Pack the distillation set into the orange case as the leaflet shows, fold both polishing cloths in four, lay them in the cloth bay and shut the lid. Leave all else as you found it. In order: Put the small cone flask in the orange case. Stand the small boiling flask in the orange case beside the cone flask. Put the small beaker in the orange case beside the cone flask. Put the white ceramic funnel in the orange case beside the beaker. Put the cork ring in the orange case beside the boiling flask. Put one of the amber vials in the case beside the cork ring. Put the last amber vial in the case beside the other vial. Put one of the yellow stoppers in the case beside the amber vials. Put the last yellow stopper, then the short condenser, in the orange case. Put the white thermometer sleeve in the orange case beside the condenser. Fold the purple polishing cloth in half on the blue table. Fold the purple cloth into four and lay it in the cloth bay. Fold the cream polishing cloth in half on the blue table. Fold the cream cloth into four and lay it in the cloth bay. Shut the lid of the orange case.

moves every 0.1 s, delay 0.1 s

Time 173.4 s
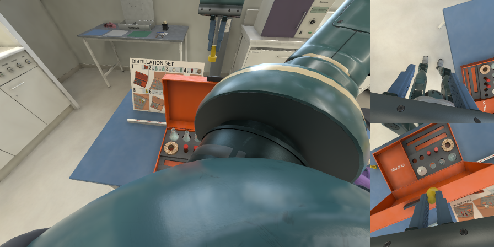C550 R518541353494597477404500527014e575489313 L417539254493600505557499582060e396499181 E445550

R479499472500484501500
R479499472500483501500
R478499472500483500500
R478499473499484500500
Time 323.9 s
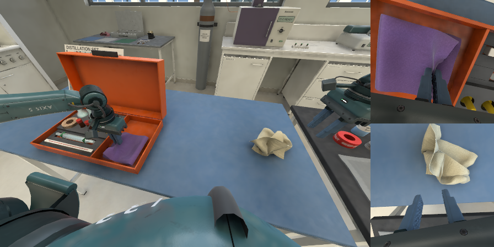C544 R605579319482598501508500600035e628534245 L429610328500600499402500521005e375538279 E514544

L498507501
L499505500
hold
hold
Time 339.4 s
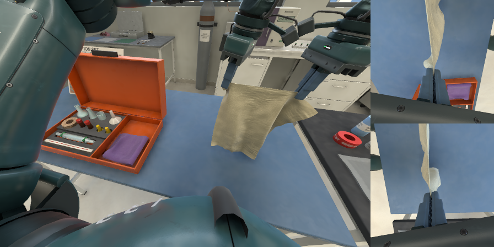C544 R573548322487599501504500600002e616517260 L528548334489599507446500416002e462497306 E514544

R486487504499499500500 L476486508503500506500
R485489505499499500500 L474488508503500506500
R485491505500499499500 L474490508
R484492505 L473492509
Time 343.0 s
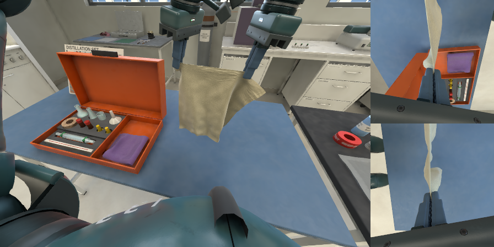C544 R539539330486599500501500600002e594509278 L493538343483598512446501416002e434493305 E514544

hold
hold
hold
hold
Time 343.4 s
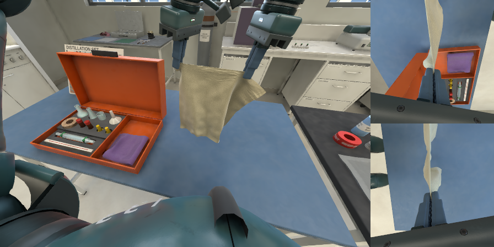C544 R539539330486599500501500600002e594509278 L493538343483598512446501416002e434493305 E514544

hold
hold
hold
hold
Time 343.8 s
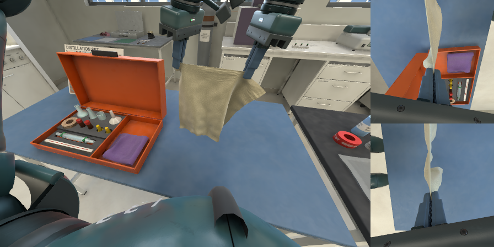C544 R539539330486599500501500600002e594509278 L493538343483598512446501416002e434493305 E514544

R507501500500500499509
R508501500
R509501499
R507501499
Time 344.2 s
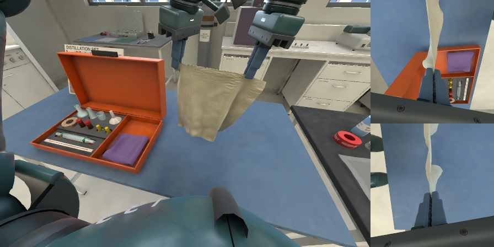C544 R540538330486599500500500600002e594509277 L492538343482598512446500416002e434493305 E514544

R507501499
R508501499
R508501498
R508501498
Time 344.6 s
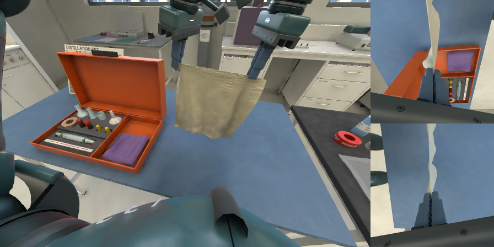C544 R542538330486599500500500600002e596509276 L492538343482598512446500416002e434493305 E514544

R506501499
hold
hold
hold
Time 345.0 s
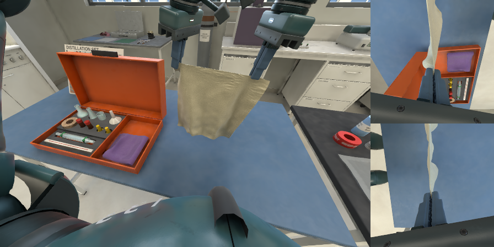C544 R544538329486599500500500600002e597510276 L492538343482598512446500416002e434493305 E514544

hold
hold
hold
hold
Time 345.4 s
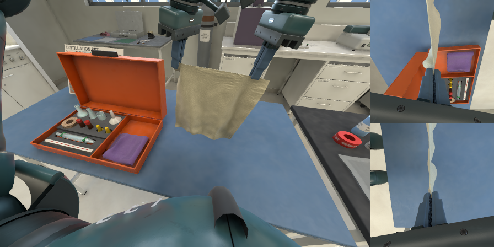C544 R544538329486599500500500600002e597510276 L492538343482598512446500416002e434493305 E514544

hold
hold
hold
hold
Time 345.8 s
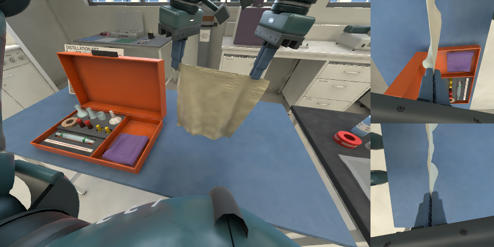C544 R544538329486599500500500600002e597510276 L492538343482598512446500416002e434493305 E514544

hold
hold
hold
hold
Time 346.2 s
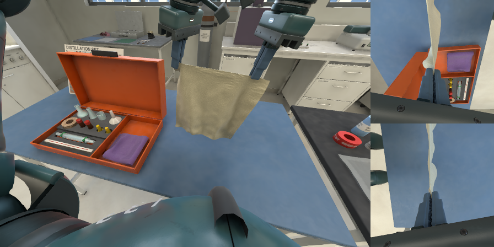C544 R544538329486599500500500600002e597510276 L492538343482598512446500416002e434493305 E514544

hold
hold
hold
hold
hold
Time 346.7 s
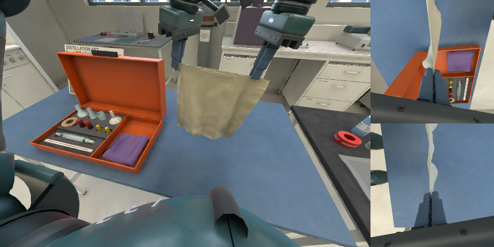C544 R544538329486599500500500600002e597510276 L492538343482598512446500416002e434493305 E514544

hold
hold
hold
R501499501499501500506
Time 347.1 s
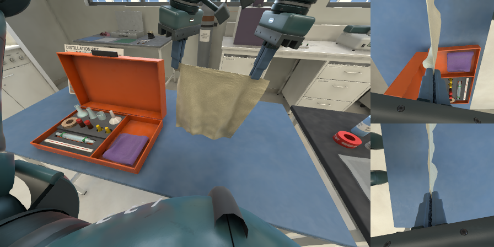C544 R544538329486599500500500600002e597510276 L492538343482598512446500416002e434493305 E514544

R499496501
R499494501
R499495501
R500497501
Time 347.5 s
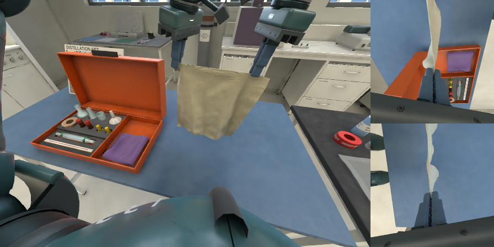C544 R543537330486599500501501600002e596509276 L492538343482598512446500416002e434493305 E514544

R501499500
hold
hold
hold
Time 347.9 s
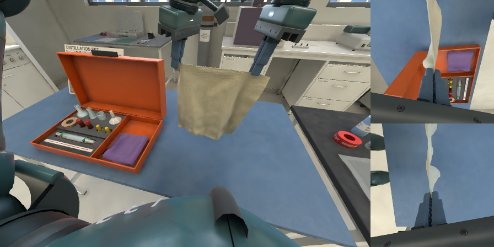C544 R543536330486599500501501600002e595508276 L492538343482598512446500416002e434493305 E514544

hold
hold
R501504499500498500500 L499505499499500500500
R500509498500497500500 L499510497e496500500
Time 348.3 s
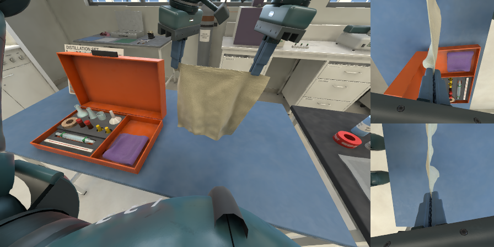C544 R543536329486599500501501600002e595508276 L492538343482598512446500416002e434493305 E514544

R499514496501496501500 L499515496499501499500
R499518494501495501500 L498517495499502498500
R498519493500494501500 L498519493499502498500
R497518492500495501500 L498519492499502498500
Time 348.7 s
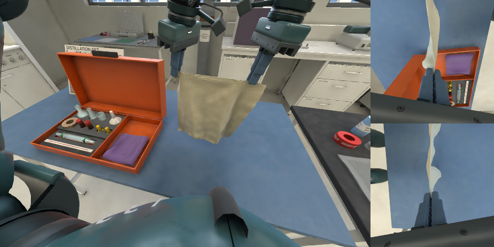C544 R542541328486599500496500600002e598511276 L491543341483598511445500416002e431494305 E514544

R497517490500497501500 L497517490
R498516488500498501500 L497516489
R498515487 L497516488
R497515487 L496515488499500500500
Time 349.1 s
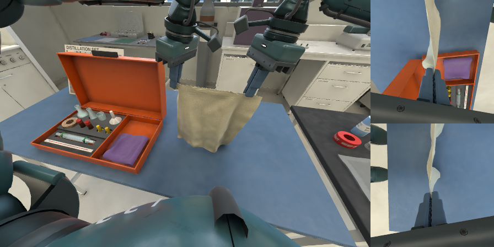C544 R541549323485599499490499600002e602515275 L490551336485598510444500417002e427496306 E514544

R497514487 L496515488
R496514487 L496514487
R497514487 L496514487
R497514487 L497514487
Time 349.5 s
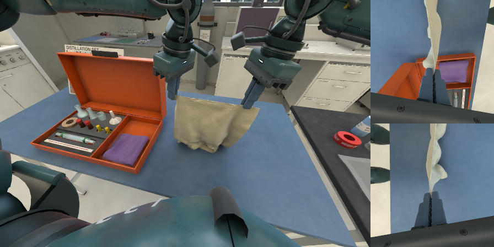C544 R539555317485599499490499600002e605517273 L489557331485598509444500417002e424498306 E514544

R497513487 L496514487
R497513486 L496514487
R496513486e505501495 L496514486
R496513486 L496513486
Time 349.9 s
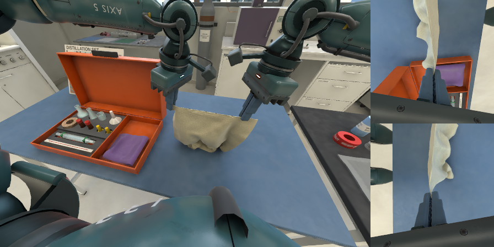C544 R538561312485599499490499600002e608519271 L487563325486599509444500417002e422499306 E514544

R497512486 L496513486
R497512486 L496512487e497499499
R496512486 L496513486
R496512485 L496512486
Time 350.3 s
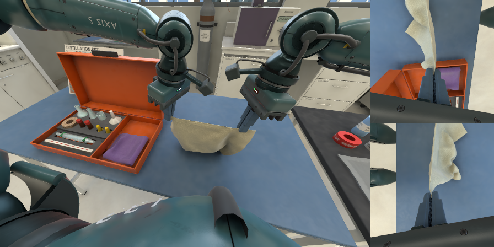C544 R536566306485599499490500600002e609520270 L486568319486599509444500417002e420500306 E514544

R496512485 L496512485
R497512485 L496512485500500500500
R497511485 L496511485
R496511485 L496511485
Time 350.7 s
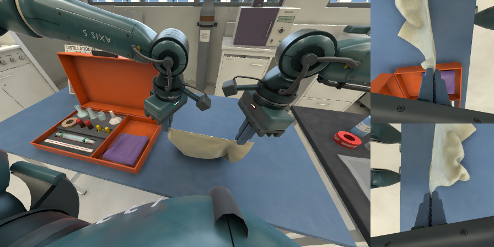C544 R535571300485599499490500600002e611522269 L484574313486599509444500417002e419500306 E514544

R496511485 L495511485
R496510485 L495511485
R496510484 L496511485
R496510484 L496511484
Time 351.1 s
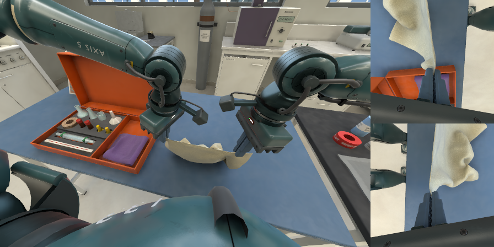C544 R533576293485599499490500600002e612523268 L482578306486599509444500417002e419501306 E514544

R496511484 L496511484
R496510485 L496510485
R497508488 L497508489
R498506492 L498506492
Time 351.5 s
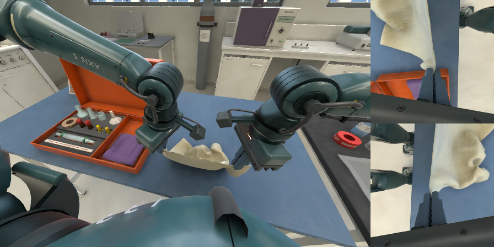C544 R531580287485599499491500600002e612524268 L481583300486599509444500417002e419502306 E514544

R499503496 L499503496
L499501498
hold
hold
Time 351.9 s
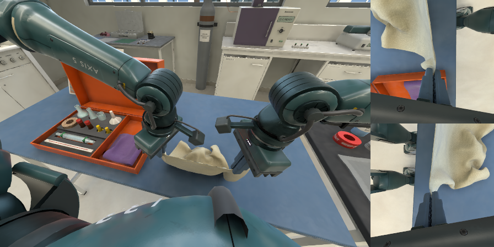C544 R531581285485599499491500600002e612525269 L481584298486599509444499417002e420502307 E514544

L500500501
hold
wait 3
R501500501 L500500501
R501500503 L500500502 B498500500
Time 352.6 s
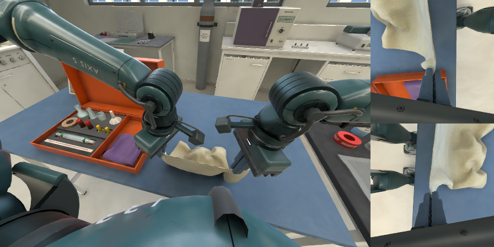C544 R531581285485599499490500600002e612525269 L481584298486599509444499417002e420502307 E514544

R501500505 L501500504 B495500500
R502500505 L501500506 B493500500
R502500507 L501500508e501498499 B492500500
R503501510 L502500510 B490500500
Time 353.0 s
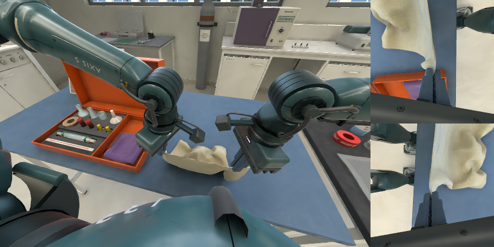C544 R532581287485599499490500600002e612525269 L481584300486599509444499417002e420502307 E514544

R503501511 L503500511 B488500500
R503500512 L503500512 B487500500
R504499513 L503500513 B486500500
R504500515 L503500515 B485500500
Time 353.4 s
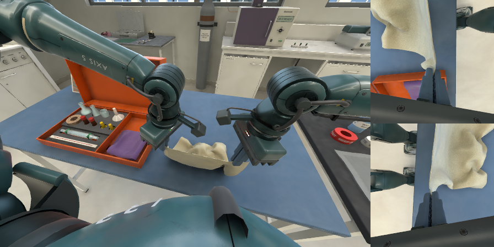C544 R533581292485599499490500600002e612526269 L482584304486599509444499417002e420502307 E514544

R504500515 L503500515 B485500500
R504500515 L504500516 B484500500
R505500516 L504500516 B484500500
R505500516 L504500515 B483500501
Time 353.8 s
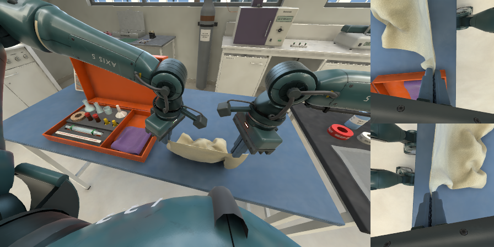C544 R534581298485599499490500600002e612527270 L484584311486599509444499417002e421504308 E514544

R504500515 L503500515 B484500501
R504501515 L503500515 B484500500
R504501514 L503500514 B486500500
R504500513 L503500513 B487500500
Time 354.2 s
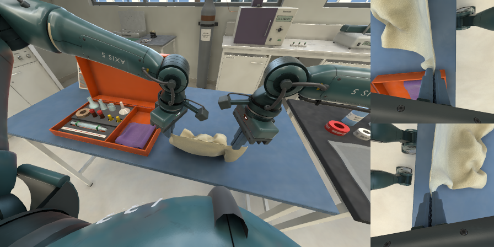C544 R536581305485599499490500600002e611528271 L485584318486599509444500417002e422505309 E514544

R503500512 L502500512 B488500500
R503500510 L502500510 B489500500
R503500508 L502500508 B491500500
R502500506 L502500507 B493500500
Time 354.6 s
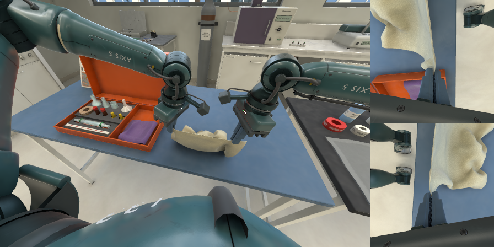C544 R537581310484599499490500600002e610528272 L486584322486599509444500417002e423506310 E514544

R501500505 L501500505 B495500500
R501500503 L500500503 B497500500
hold
L500500501
